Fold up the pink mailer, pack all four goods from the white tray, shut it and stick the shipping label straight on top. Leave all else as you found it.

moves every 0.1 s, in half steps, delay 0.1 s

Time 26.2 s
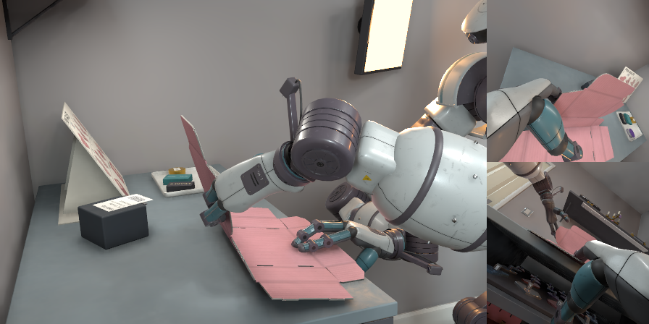C513 R534619506418550473452414485119t521487652i530632653m506633654e574629639 L501565471503544590593465514096t521500653i530384655m506383654e629580424

Ri500484504m500482502 L593510518486528521500m500503500
Ri500485504 L591528517486526521500i501500500m500504500
L587542515486524521500i500498500
Rm500484501 L579558516490524521500m500504500
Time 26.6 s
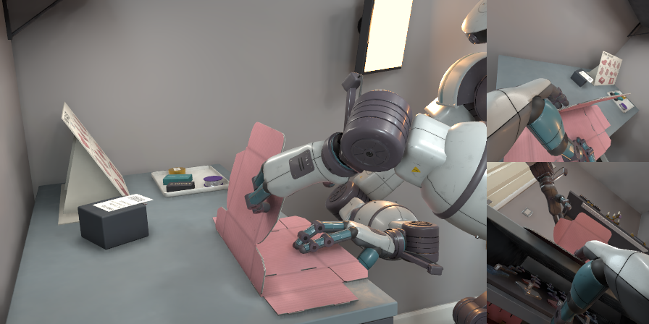C513 R535619506418550473452414485119t521487652i530629653m506630655e574629639 L522567475511556582598481499095t521500653i530387655m506382654e645581417

L568570519496524522500m500504500
L556582518502522520500
L547586515504520521500e562532498
Ri500485503 L533580511506514517500e550526501
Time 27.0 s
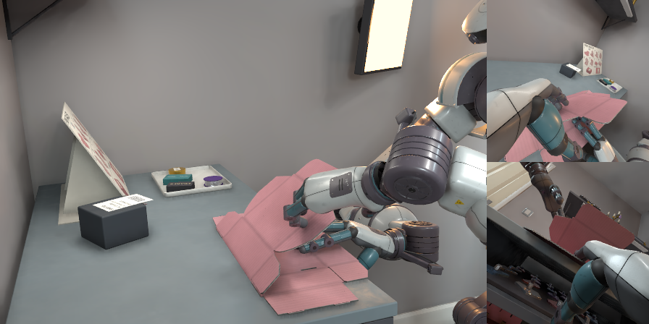C513 R535619506418550473452414485119t521487652i530629654m506630655e574629639 L538581479513562577599499484094t521500653i530385655m506385654e662586414

Ri500484503 L521566508505508511500e538524504
Ri500484504 L510544505504506504500m499502501
Ri500483504 L503534506
Rm501484501 L499528508m497507503
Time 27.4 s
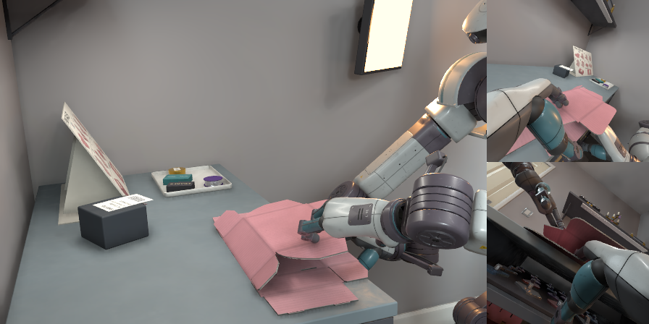C513 R535619506417550473453413485119t521487652i530630653m505630655e574629639 L543591479509562578597513479097t521500653i530385655m509381653e671591414

Ri501482504 Lm496507503
Lm496508503
L499524510m495509503
L497498510498500480500
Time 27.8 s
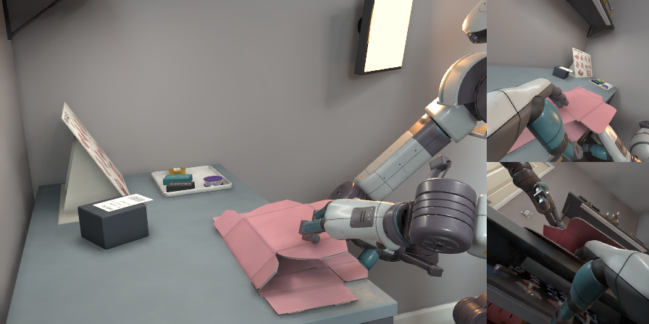C513 R535619506417549473453413485119t521487652i530630653m506630655e574629639 L543591479508561579597515479096t521500653i530385655m510381653e672591414

L493466507495496471500m494510503
R506516501505500490500 L472444499495490467500m494510502
R516518504i500483504 L446432482497484470500
R524520504i499483504 L426438474501480472500m498502499
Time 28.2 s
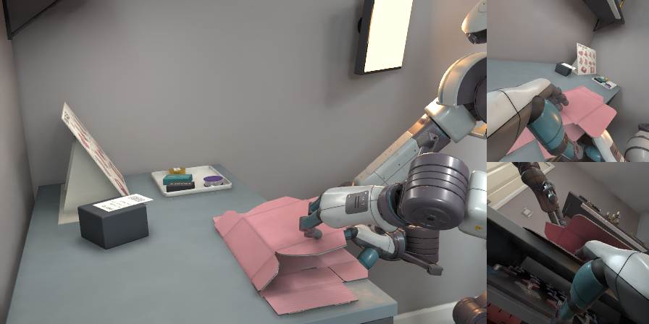C513 R535619507418550473452413485119t521487652i531629654m507629655e574629639 L541584480512561578599501483092t521500653i530385655m505389656e667587413

R526520505 L418452478507478473500m500498499
R520520504m499485501 L415468481511478475500m500496499e424486516
L417482484512478477500m502495499
L419494484514476477500m501495499
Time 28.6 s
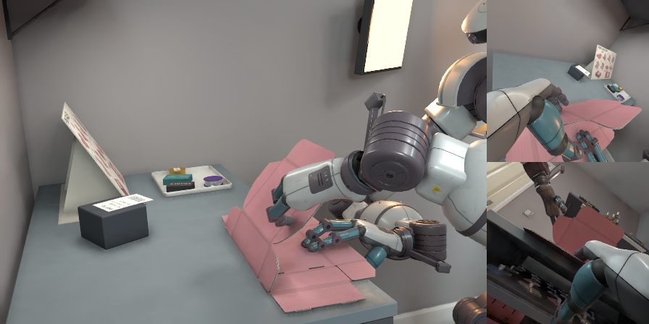C513 R539619508418551474452414485119t521486652i530629653m506630654e576631639 L525573476513555582598482497092t521500653i530385655m503390656e649583416

R502518500 L419504484516474480500m502496499
R502506500e496496500 L421512484516474480500
R502490500e492492495 L427516486516474482500
R502480500e492492495 L451514491511482487500m501500500
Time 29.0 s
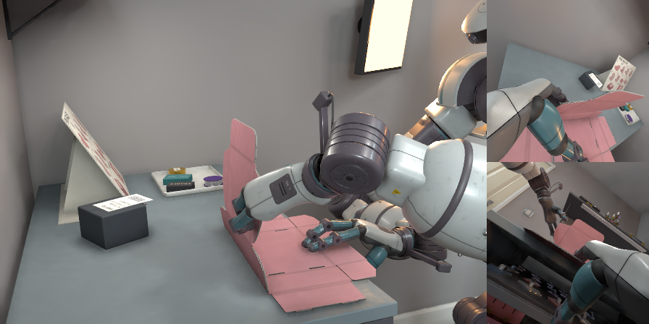C513 R539619508418551474451414484119t521486652i530630653m506630654e575630639 L510571473507546589594467509095t521500653i530385655m505385655e637583421

R502480500m500491500e495494493 L480508496
R502486500m500497500e496496496
R502492498m500503500e498498496
Ri499498500m500511499e498498498
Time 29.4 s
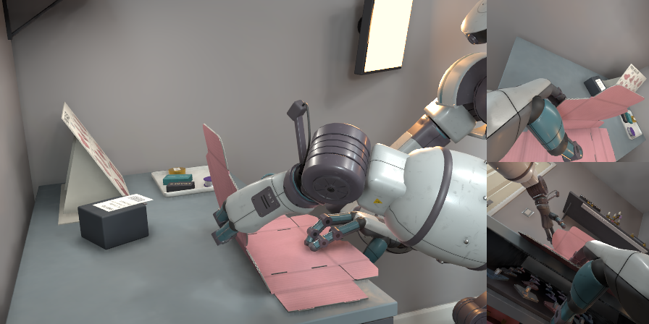C513 R540614508419553474450415484109t521486652i530615657m506616655e574629639 L502573472502539592590459515095t521500653i530385655m506384654e633583423

Rm500512499
Ri500503499
Ri500504499
R502500504498500502500t500502501i500506499m500496500 L501500492t500496500i500502500m500503500
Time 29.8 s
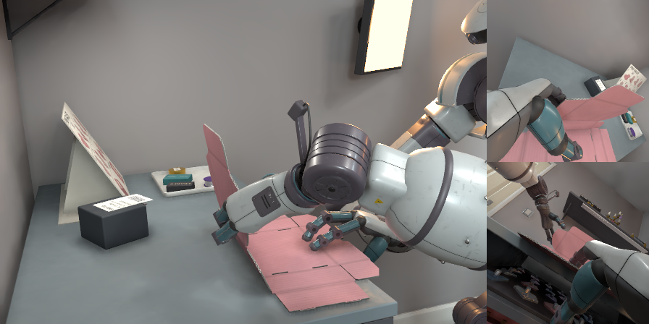C513 R540614508419553474450415483115t521486652i529614657m505628654e574629638 L502573472502539592590459516095t521500653i530385655m506384654e633583423

R503496514495496506500t500505501i500508498m500491500 L505500474t500494500i500505500m500505500
R504492522493494509500t500508501m500488500 L510498457m500505500
R505490527493494509500t500510501i501505499m500489500 L513498451t500494500i500505500m500505500
R506492525493494509500t500511500m500489500 L513498447t500495500i500505500m500505500
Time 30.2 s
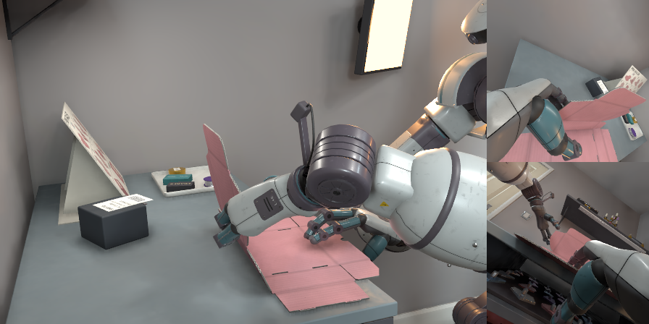C513 R540613509418550472452414485112t521490653i529621655m506623654e574629643 L502573468501539592590459516088t521496653i530388655m506387654e634583422

R506492525493492511500t500511500m500489500e498488542 L512500445498500502500t500495500i500505500m500505500
R506492525493492511500t500511500m500489500 L505502446496500504500t500495500i500505500m500505500
R506492525493494509500t500511500m500489500 L495508455491500509500t500495500i500505500m500505500
R503492526493494509500t500511500m500489500 L483512466489500513500t500495500i500505500m500505500e500496500
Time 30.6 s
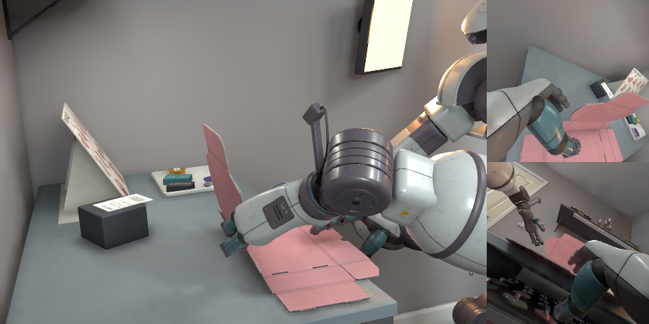C513 R541611515416541464461409487091t521505653i530625655m506607654e574627651 L505573455501541591590461517075t522489653i530394655m506394654e636581421

R504490524493492509500t500511500m500488500 L476516477486500517500t500495500i500505500m500505500e496498502
R504490524493494511500t500510500m500488500 L471516487484498516500t500496500i500505500m500505500
R506492525493494511500t500509500m500489500 L471518493484498516500t500496500i500505500m500505500
R506494525493494509500t500508500m500489500 L470518495484500516500t500496500i500505500m500505500
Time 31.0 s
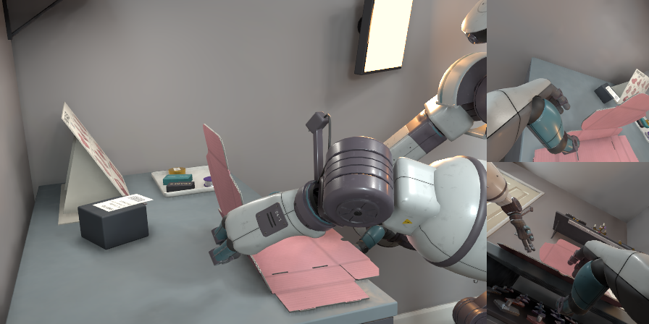C513 R542608520415533458468406491071t521518653i530625655m506593654e575625660 L500576450496549587594473520063t522484653i529400655m506400655e635581421

R504494522495494508500t500508500m500495500 L471518493484500518500i500505500m500505500
R504494517495494508500t500508500m500495500e499488526 L470520495484498518500t500496500i500505500m500505500
Rt500508500 L470522495484498516500t500496500i500505500m500505500
Rt500504500m501500500 L472524499484498516500t500496500i500505500m500505500
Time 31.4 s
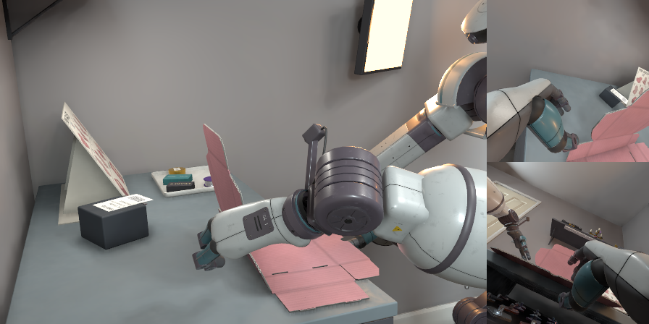C513 R543606525415526453474404493057t521527653i530625655m506584654e576623667 L494581448488558581597488523053t522480653i529406655m506406655e634583423

Rt500502499i500494501m500497499 L475528506484500516500t500496500i500505500m500505500
R500500500t500497500i500499500m500499500 L482534514486500517500t500496500i500505500m500505500
Rt500501500i500497500 L492538523488498515500t500496500i500505500m500505500
Rt500501500i500496499 L499542530489498513500t500496500i500505500m500505500
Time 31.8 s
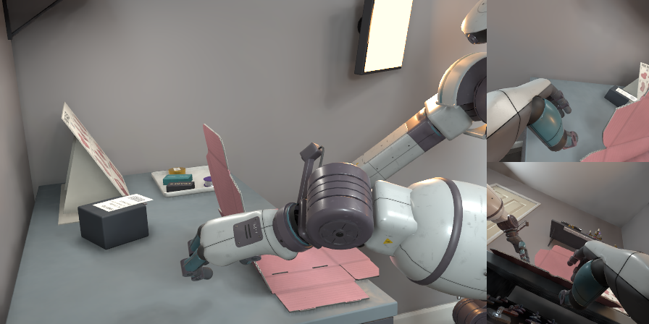C513 R543606525415525453475403494050t522531653i530621655m506581654e576623667 L488587449481565574597502523042t522475653i529413655m506412655e633587424

R500500500i500492499 L503542530491500509500t500496500i500505500m500505500
Rt500502500i500490499 L503538528493500507500t500496500i500505500m500505500e518516498
Ri500490500 L502530524495500506500t500496500i501505500m500505500
Ri500490500 L502522516497500506500t500496500i501505500m500505500
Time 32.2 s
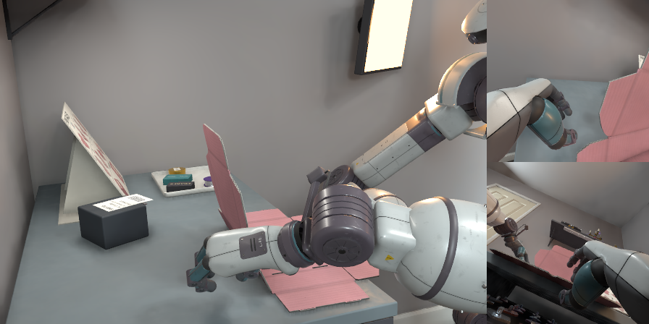C513 R544606525416525453475403494045t522532653i530614654m506581654e576623667 L488596455475568569596511524032t522471653i529419655m506418655e637592424

Rt500502500i500489500 L501510508t500496500i500506500m500505500
Ri500489500 L502502502500500500500t500495500i500506500m500505500
Ri500489500 Lt499495500i500506500m500505500
Ri500489500 Lt499495500i500506500m500505500
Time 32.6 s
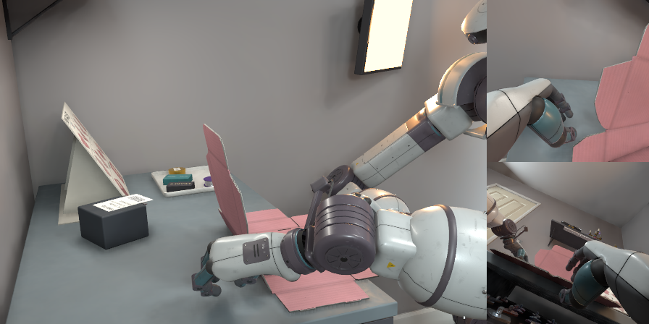C513 R543606525415525453475403494037t522534653i530601654m506581654e576623667 L488598457473569568596514524021t522466653i530425655m506424655e639594424

Ri500489500 Lt500495500i500506500m500505500
Rt500503500i500495500m500497500 Lt500495500i500506500m500505500
Ri500496500m500495500 Lt500495500i500505500m500505500
Rt500503500i500496500m500495500 Lt500495500m500505500
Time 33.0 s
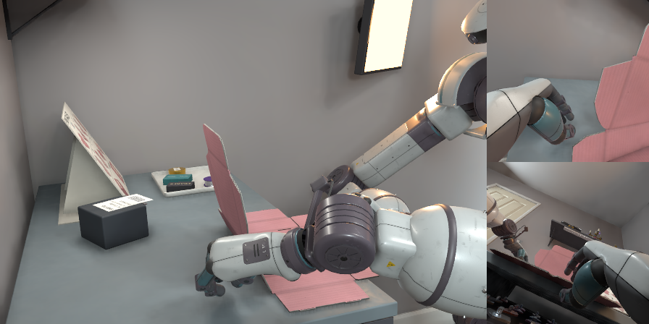C513 R543606525415525453475403494030t522534653i530589654m506581654e576623667 L488598457474569568596514524010t521461653i530431655m506430655e639594424

Rt500503500m500495500 Lt500495500
Rt500503500i500496500m500495500 Lt500495500
Rt500504500i500496500m500495500 Lt500495500
Ri500496500m500495500 Lt500495500
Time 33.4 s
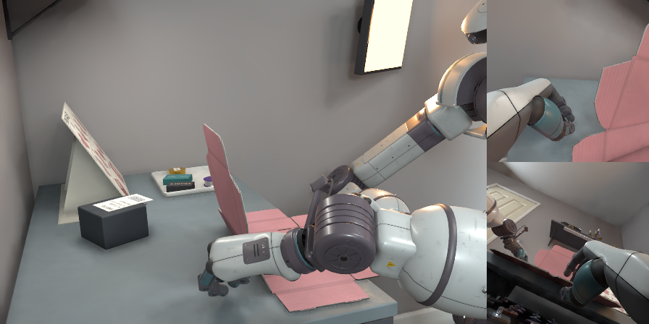C513 R543606525415525453475403494020t522539653i530584654m506574655e576623667 L488598457474569568596514524000t522454653i530435655m506435655e639594424

Rt499504500i500496500m500495500 Lt500498499i500502499m500501499
Rt499504500i500496500m500499500 Lt501489496i499508497m500504498
Rt500504500i500496500 Lt502479491i499515493m500507496
Rt500504500i500496500m500501499 Lt502483494i499512495m500505498
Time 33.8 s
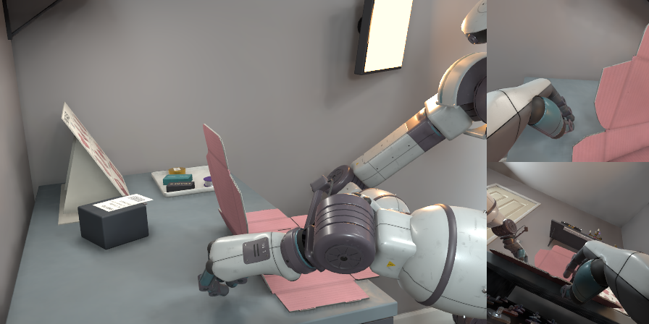C513 R544606525415525453475403494012t521543653i530579654m506570655e576623667 L488598457474569568596514524000t522451653i530436655m506436654e639594424

Rt500504500i500495500 Lt501491497i500507497m500501499
Rt500504500i500495500 Lt501500500i500501499m500498501
Rt500504500i500495500 Lt501501500i501501500m500498501
Rt500499500i500495500 Lt500501500i500501500
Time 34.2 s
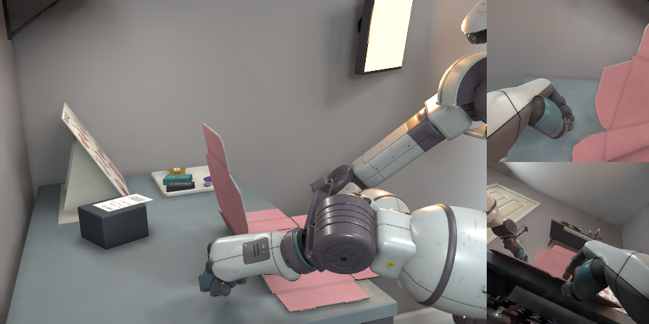C513 R543606525415525453475403494005t521547653i530574655m506571654e576623667 L488598457474569568596514524000t521449652i530436654m506438653e639594424

Ri500495500
Ri500495500
hold
Rt501513496i500493497m500497499 Lt501498499
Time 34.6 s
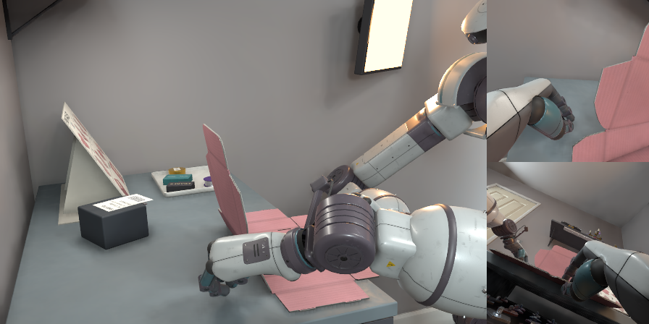C513 R544606525415525453475403494004t521546653i530569655m506571654e576623667 L488598457474569568596514524000t521451652i530436655m506437654e639594424

Rt503524491i499486494m500493497 Li500502499
Rt504531487i499481491m501490496 Lt501498500
Rm501491496
Ri499480491
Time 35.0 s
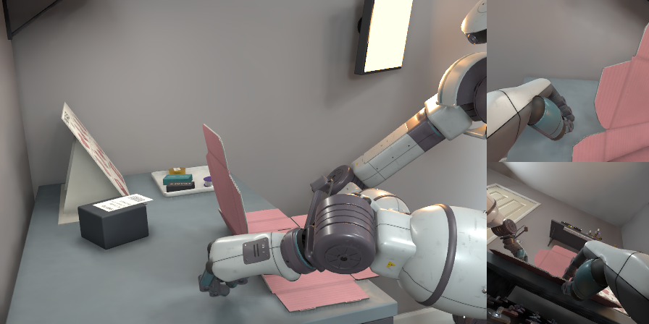C513 R543606525415525453475403494000t522550653i530568654m506570654e576623667 L488598457474569568596514524000t521451652i530436655m506437654e639594424

Li500502499
hold
hold
R496490500504500480500
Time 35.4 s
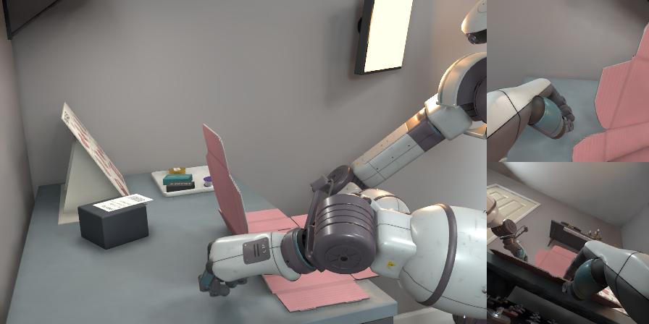C513 R544606525415525453475403494000t521550652i528568654m506569654e576623667 L488598457474569568596514524000t521451653i530436654m506437654e639594424

R492480499508502461500e483484492
R492474499511500451500e475476485
R492474499513500451500e472474479
R490476499513500451500e469472473
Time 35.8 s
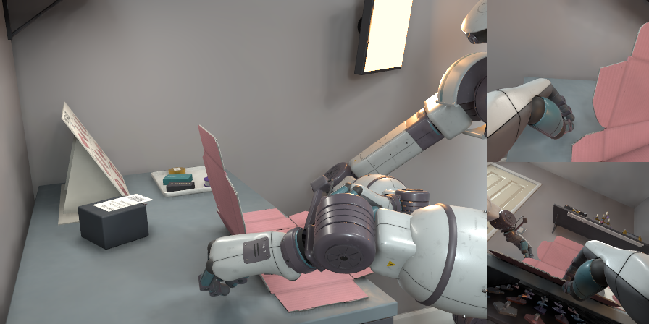C513 R543603525426549455450414488000t521550653i528567654m506570654e573620665 L488598457474569568596514524000t521451653i530436654m506437654e639593424

R488476497513500451500e465468468
R486478497511500451500e465464466
R484478494511500449500e466464462
R483480494513500449500e466464460
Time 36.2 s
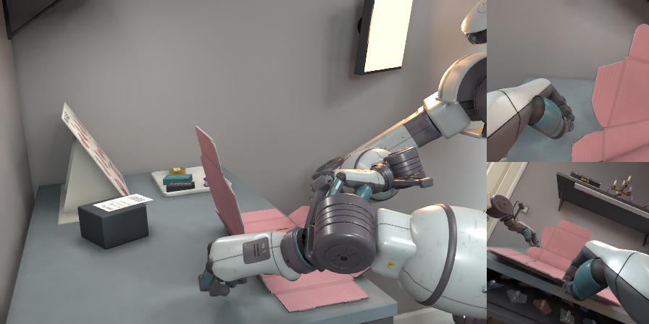C513 R541599525447575460425437482000t520550653i528567654m506570654e566614660 L488598457474569568596514524000t521451653i530436654m506437654e639594424

R479482494513500449500e468464461
R476486496511502449500e472466461
R474488495511502449500
R473492493513500451500
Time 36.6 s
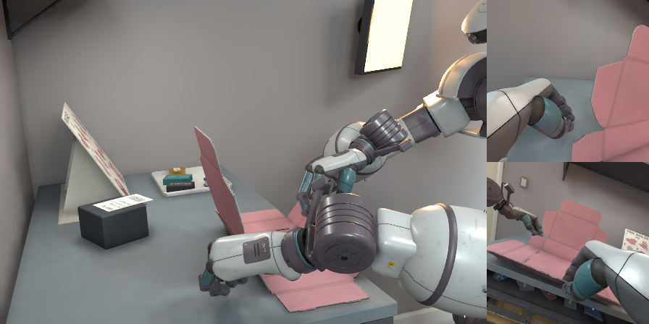C513 R538596524477592468408469478000t520549653i528567654m506570654e560606652 L488598457474569568596514524000t521451653i530436654m506437654e639593424

R469496491511500451500
R469500493511500449500
R467504493511500449500e482474460 L498502500
R467508491513500451500e475452473
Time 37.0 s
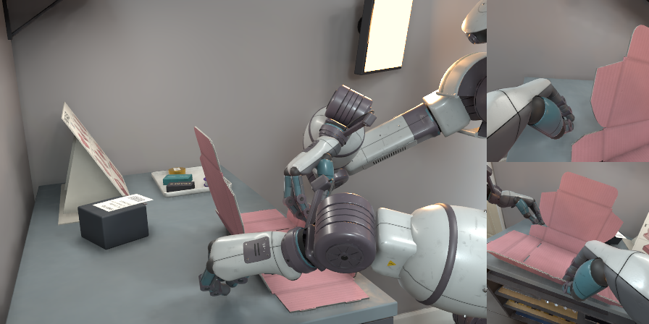C513 R533594523510596476403504476000t520549653i528567654m506570653e556602642 L488598457474569568596514524000t521451653i530436654m506437654e639593424

R469512493513500455500e473438485
R480512496507502471500e483458494
hold
R498510500
